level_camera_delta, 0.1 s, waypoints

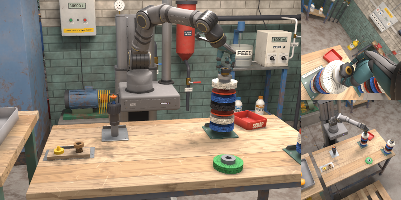R 299 278 1290, 0 100 0, 92 0 39, 28, tips 11 10 105, 13 65 105, 5 37 56. Base. Camera 559, 0 30 95, 100 0 0

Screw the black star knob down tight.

R498500500500616501485t504518497i501483497m500500498 B500501500
